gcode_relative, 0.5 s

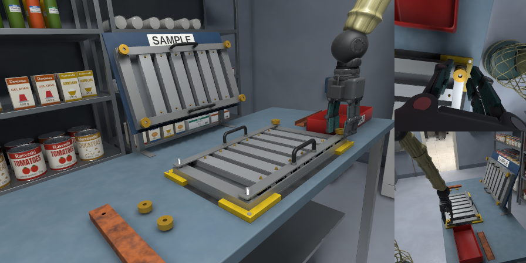R 555 -322 59, 1 0 -100, -86 51 -1, 40. Base. Camera 577 499 295, 48 -83 -29, -87 -48 -8

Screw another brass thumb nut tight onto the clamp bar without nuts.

G91 G1 X0.0 Y0.8 Z0.1 A-0.2 B0.3 C64.1 S39.9
